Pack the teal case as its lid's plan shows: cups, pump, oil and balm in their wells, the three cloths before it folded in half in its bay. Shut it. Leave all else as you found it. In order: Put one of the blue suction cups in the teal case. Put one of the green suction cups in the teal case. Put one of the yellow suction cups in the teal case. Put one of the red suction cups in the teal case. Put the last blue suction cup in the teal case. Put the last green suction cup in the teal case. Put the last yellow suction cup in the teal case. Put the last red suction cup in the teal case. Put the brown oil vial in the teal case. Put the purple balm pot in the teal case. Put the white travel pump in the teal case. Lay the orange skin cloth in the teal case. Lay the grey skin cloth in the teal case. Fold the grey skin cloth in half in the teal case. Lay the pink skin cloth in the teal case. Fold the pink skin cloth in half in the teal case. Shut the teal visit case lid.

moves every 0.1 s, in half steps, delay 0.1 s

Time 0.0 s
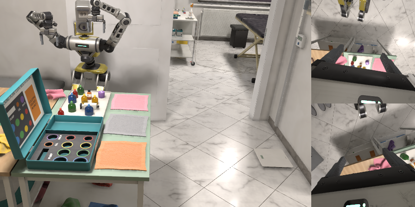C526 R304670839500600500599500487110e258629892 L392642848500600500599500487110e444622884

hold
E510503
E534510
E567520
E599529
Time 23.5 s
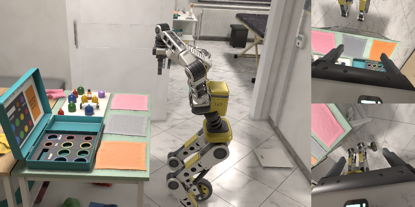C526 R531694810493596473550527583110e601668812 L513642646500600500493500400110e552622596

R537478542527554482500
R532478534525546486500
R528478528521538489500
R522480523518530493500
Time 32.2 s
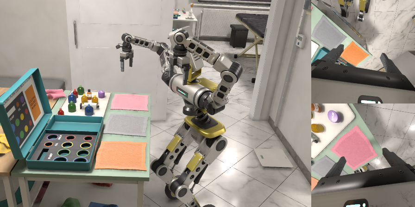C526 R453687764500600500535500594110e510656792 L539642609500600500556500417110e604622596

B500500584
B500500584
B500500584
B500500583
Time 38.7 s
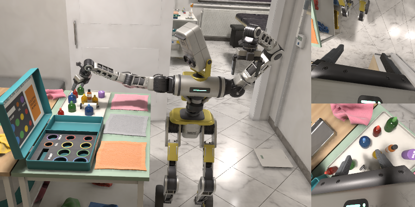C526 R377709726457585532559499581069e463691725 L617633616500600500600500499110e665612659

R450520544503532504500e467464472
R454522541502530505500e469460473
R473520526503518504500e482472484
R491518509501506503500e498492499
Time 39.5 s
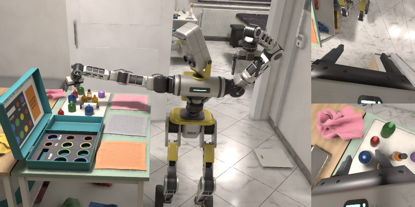C526 R367715735464583543576500565069e457684720 L617633616500600500600500499110e665612659

hold
R500526500
R500550500
R499560502
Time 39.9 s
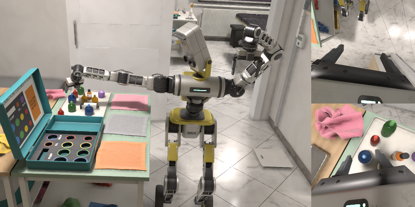C526 R367719735464583543576500565069e457685720 L618633616500600500600500499110e665612659

R500556500
R500538500
R500522500
R500514500
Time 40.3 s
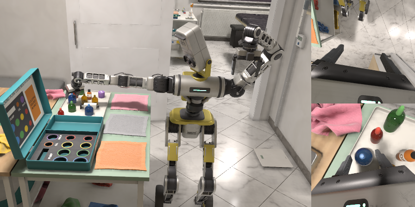C526 R367730735464583543576500565069e458690720 L617633616500600500600500499110e665612659

R502512501
hold
R500502500
R500500500500500500497
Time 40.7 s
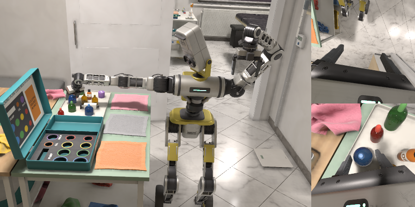C526 R367731735464583543576500565069e458691720 L617633616500600500600500499110e665612659

hold
R500500500500500500497
hold
R500500500500500500497
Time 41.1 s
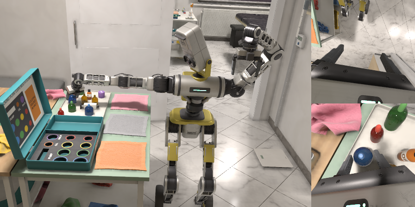C526 R367731735464583543576500565063e458691720 L617633616500600500600500499110e665612659

hold
R501500498500500500497
hold
R500500500500500500497
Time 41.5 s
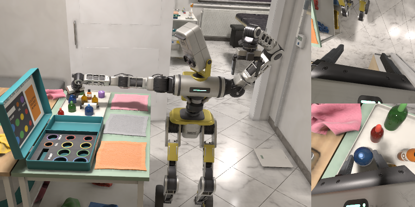C526 R367731735464583543576500565057e458691720 L617633616500600500600500499110e665612659

hold
R500500500498500499497
hold
R500500500500500500497
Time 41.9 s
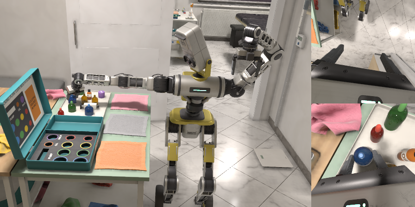C526 R367731735464583542576500565055e458691720 L617633616500600500600500499110e665612659

hold
hold
R499488502
R499474502499498502500
R498454499e496486503
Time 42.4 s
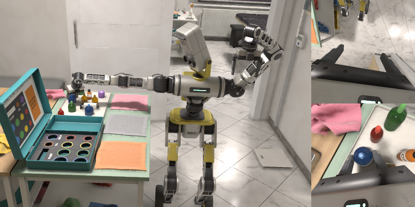C526 R367728735463583542576500565054e458690720 L617633616500600500600500499110e665612659

R500438500e496482500
R501432498
R502434496503498499500
R506446480503488499500
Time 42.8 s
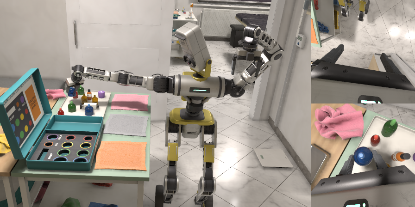C526 R367715735463583542575500566054e457684721 L617633616500600500600500499110e665612659

R512460459500478500500
R520478436500474500500
R522494415500472500500
R522502406500470500500e510520507
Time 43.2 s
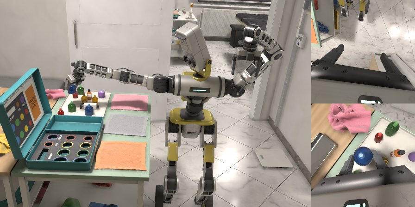C526 R371709721456583535562500579054e461685724 L617633616500600500600500499110e665612659

R523502404500470500500e504522500
R523500404498470499500
R523500404498470499500
R523502404500470500500
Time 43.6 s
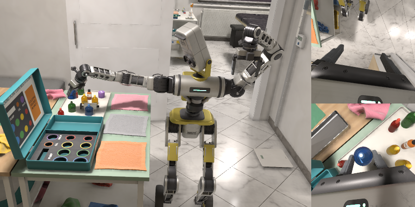C526 R376709700449583524542500591054e461688724 L617633616500600500600500499110e665612659

R522502403500470500500e490508485
R522500403498470499500e487508482
R523500404498470499500e485504481
R525500405500470500500e485500481
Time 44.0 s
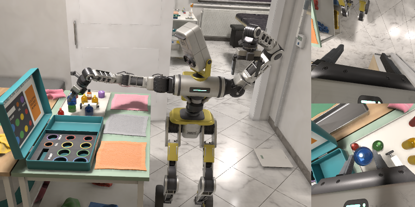C526 R381709679445583511521500598054e459689721 L617633616500600500600500499110e665612659

R523500404500470500500e483498477
R517500403498470499500e479498471
R510500404498468499500e476494467
R505500403500468500500e475492462
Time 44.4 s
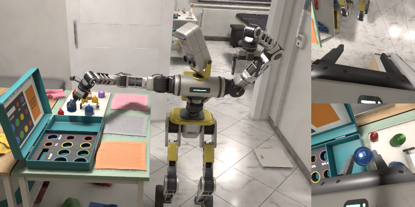C526 R385709658444583498497501600054e454688715 L617633616500600500600500499110e665612659

R505502403500468500500e473490457
R507500404500468500500e474488455
R509500405500468500500e476484456
R508500403500468500500e478486455
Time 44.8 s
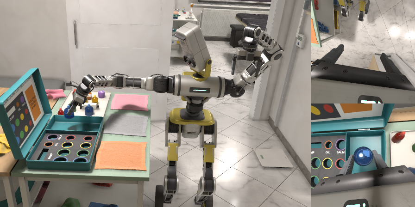C526 R386709639446583487476500597054e450686708 L617633616500600500600500499110e665612659

R507502404500468500500e479484450
R507500404498468499500e481484450
R509500405500470500500e484486449
R510498404499470502500
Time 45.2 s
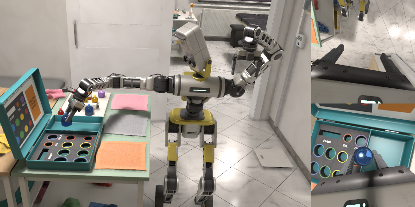C526 R388710616451583473451500587054e444682694 L617633616500600500600500499110e665612659

R510500404499468502500
R509502405500468500500
R509500405498468499500
R511500406498468499500
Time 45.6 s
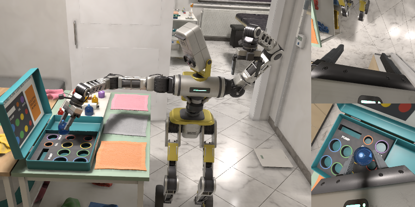C526 R390710597458583463434500575054e442678684 L617632616500600500600500499110e665612659

R511500406500468500500
R511500406500468500500
R511500406499470502500
R511500406499470502500
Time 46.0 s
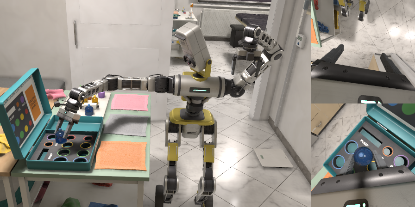C526 R392710574470583453416500555054e443672663 L617633616500600500600500499110e665612659

R509502410500468500500
R509518428500472500500
R506536449499478502500
R501538476499488502500
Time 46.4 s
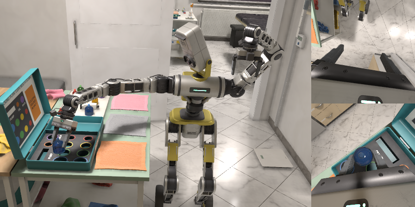C526 R395713558479583448407500538054e448671647 L618633616500600500600500499110e665612659

R499528493
R499514502
hold
R499500502
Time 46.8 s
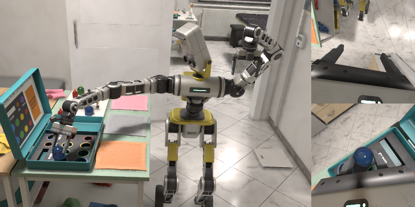C526 R395718557481583447406500535054e450673642 L617633616500600500600500499110e665612659

hold
hold
R502514501
R504528502e496502507 Le500500500
R503530504
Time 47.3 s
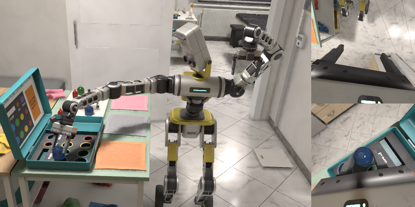C526 R395720557481583447406500535054e449673643 L617633616500600500600500499110e665612659

R501524503
R499524502
R500524500
R500526500
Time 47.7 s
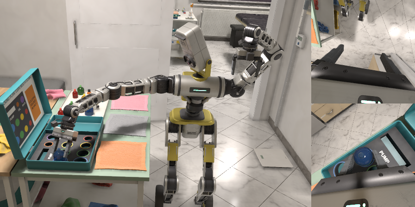C526 R395726557480583447406500535054e449675643 L617633616500600500600500499110e665612659

R500524500
R500518500
R500510500
R500504500
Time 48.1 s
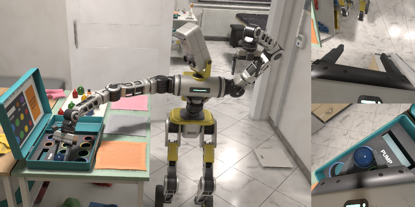C526 R395730557480583447406500535054e450677643 L617633616500600500600500499110e665612659

R500504500501500498500
hold
hold
R500504500500500500506
